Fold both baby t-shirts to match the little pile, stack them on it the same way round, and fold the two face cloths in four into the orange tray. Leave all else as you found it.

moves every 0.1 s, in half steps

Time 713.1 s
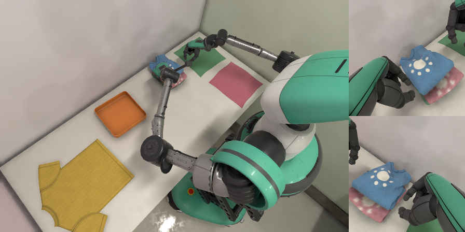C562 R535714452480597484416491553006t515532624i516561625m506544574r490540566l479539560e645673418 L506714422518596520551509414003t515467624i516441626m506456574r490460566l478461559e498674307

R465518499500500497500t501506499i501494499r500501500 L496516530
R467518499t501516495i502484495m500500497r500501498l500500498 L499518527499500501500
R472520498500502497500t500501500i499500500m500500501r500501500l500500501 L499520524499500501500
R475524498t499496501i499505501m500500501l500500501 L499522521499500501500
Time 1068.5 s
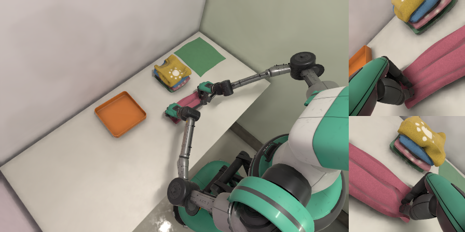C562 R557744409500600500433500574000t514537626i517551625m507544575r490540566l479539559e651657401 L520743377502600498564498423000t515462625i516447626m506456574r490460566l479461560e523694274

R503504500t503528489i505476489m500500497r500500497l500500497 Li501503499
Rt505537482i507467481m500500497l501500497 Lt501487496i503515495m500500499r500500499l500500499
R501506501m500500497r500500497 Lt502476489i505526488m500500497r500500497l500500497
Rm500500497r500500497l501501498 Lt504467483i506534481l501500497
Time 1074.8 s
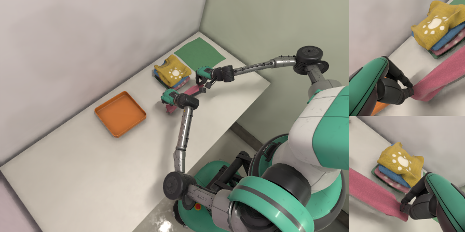C562 R550722418494600507432491573000t514538625i517551626m507545563r490543556l478542551e652650402 L512722386494600508562509422000t514461625i517449626m506455563r490457556l478458551e519688279

R490504513509494508500 L489504512510506507500
R494506506509494508500 L493506507510506507500i506532482
R501508499507494507500 L500510500509506505500
R508512491 L505512491
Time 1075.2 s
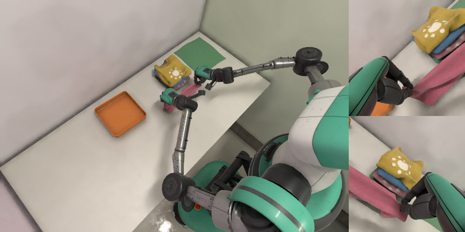C562 R548723419488599512430483569000t514538625i517551626m507545563r490543556l478542551e653652402 L510723388490599514558517420000t510460624i518452625m506455563r490457556l478458551e518688277

R512514487 L510514484
R517514486 L512512481t509469485
R517512486 L511512483
R515512484 L511512483
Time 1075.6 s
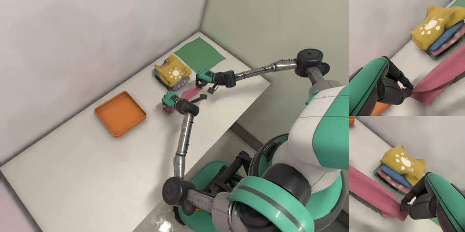C562 R550726416487598512430482569000t514538625i517551626m507545563r490543556l478542551e655653401 L513726385490598515557518420000t509460624i518453624m506455563r490457556l478458551e518690274

R515510484501500499500 L511512483
R515512484 L511510483
R515510484 L511510483
R515510487 L511510486
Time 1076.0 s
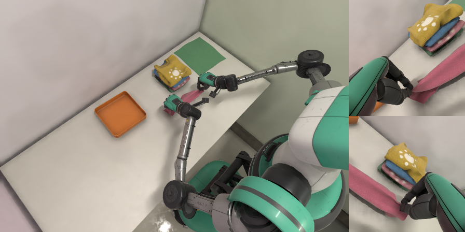C562 R553728413487598513430482569000t514538625i517551626m507545563r490543556l478542551e657654400 L515728382490598515557518420000t509460624i518453624m506455563r490457556l478458551e519692271

R514508488 L510508487
R511508488 L508506489
R508504491 L504506490
L501504493
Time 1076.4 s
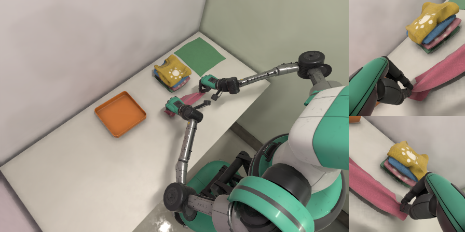C562 R555729411487598513430482569000t514538625i517551626m507545563r490543556l478542551e658654400 L517729380490598515557518420000t509460624i518453624m506455563r490457556l478458551e520693269

R503500500
hold
hold
R503498497500502500500 L500500500
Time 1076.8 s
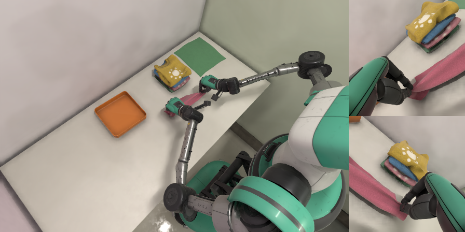C562 R555730411487598513430482569000t514538625i517551626m507545563r490543556l478542551e658654400 L517729380490598515557518420000t509460624i518453624m506455563r490457556l478458551e520693269

R504498493 L503500500
R507498490500504500500e499494501 L503500500497502500500
R508500486499506499500 L504500499497504500500
R508500483499508499500 L504500499500506500500
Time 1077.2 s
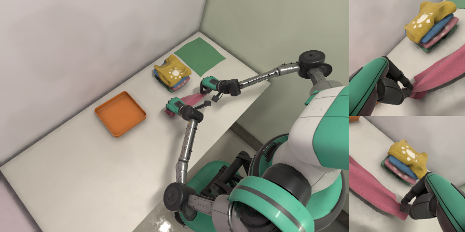C562 R556729408488598512432483571000t514538625i517551626m507545563r490543556l478542551e658654400 L518730380490599514556517419000t509460624i518453624m506455563r490457556l478458551e520693269

R508500480499506499500 L504502499500506500500
R510500481500506497500 L503502497499506499500t510469486
R511502483500506497500 L504502496499506499500t510481491i503514491
R507504481499506499500 L504504496499506499500t509484492
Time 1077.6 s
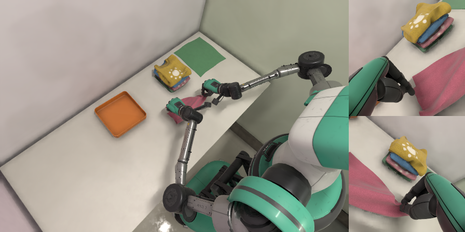C562 R559730405490599513435484574000t514538625i517551626m507545563r490543556l478542551e658655400 L519730380491599514552516416000t508446619i520466618m506454563r490457556l478458551e519693269

R507504481499506499500 L504506496499506499500
R508506483499506499500 L503506494499506499500i503514490
R510506481499506499500 L504506496497506500500t507501502i499495502m500501502r500501502l501501502
R510508484499506499500 L504506496497506500500t507500502m500501503r500501503l501501503
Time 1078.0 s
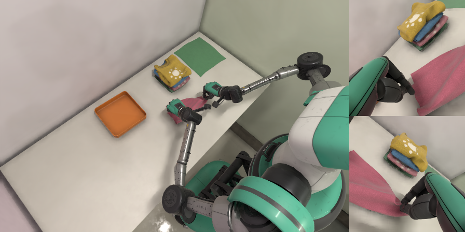C562 R560731401491599512439485577000t514538625i517551626m507545563r490543556l478542551e658656400 L519732379492599512549515414000t508448620i519464619m506455563r490457557l479459551e518693267

R508506486499506499500 L504504496499506499500t507503502i499493504m500501501r500501501l500500501
R505506489499504499500 L503504497t508491497i501504498m500500498r500499498l500499499
R505504491499504499500 L501504496499504499500t507499501i500497501
R504504496 Lt506510505i499486504m500500499
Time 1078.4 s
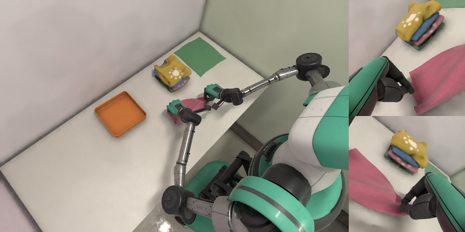C562 R562732399492599511441486580000t514538625i517551626m507545563r490543556l478542551e657657399 L520733378494599512546513412000t508449621i519463620m506455563r490457556l478458551e518692267

Lt506506504i500489503m500501504r500501503l501501503
Lr500502504
Lt505503502m500501504
Lt505504502m500501503
Lt504504502i500493504
Li501493504
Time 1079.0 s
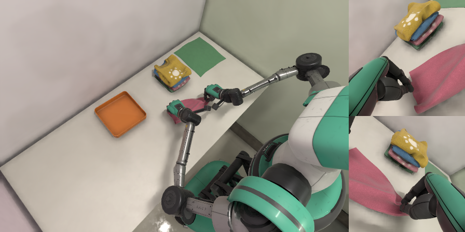C562 R562732399492599511441486580000t514538625i517551626m507545563r490543556l478542551e657657399 L520733378494599512546513412000t508451622i520459620m506456566r490459560l479459554e518692267

hold
Lt503504501
Li501494502
hold
Li501494503
Li502494503
hold
R501500499 L500498500t502504502i502498501m500500501r500500501l501500501
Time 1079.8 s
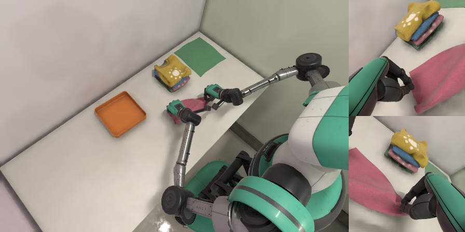C562 R562732399492599511441486580000t514538625i517551626m507545563r490543556l478542551e657657399 L520733378494599512546513412000t509452622i522455622m506456568r490459560l479459554e518692267

R501500496 L497496497t501511503i501491503m500500502r500500502l500500502
R504502493497502500500 L494494494499498499500t501518502i500482503m500499503r500502503
R507502490497504500500 L490492490t500522502i498478502m500500506r500502504
R508504489497504497500 L487490488496498499500t501514500l500500502
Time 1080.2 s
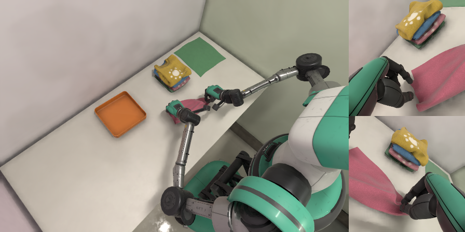C562 R563733398492599510442487581000t514538625i517551626m507545563r490543556l478542551e658657399 L519732376494599511547512413010t510471625i521436625m506456572r490461564l479459556e517692266

R508504486497504497500 L486488486496498499500t502507500i498492500r500500502
R508506483496504499500 L486486486496498499500i498497500r500499501
R510508484494504497500 L484488485496498499500t502500499r500499501l500501501
R510508487496504496500 L484490485497498497500i498500500
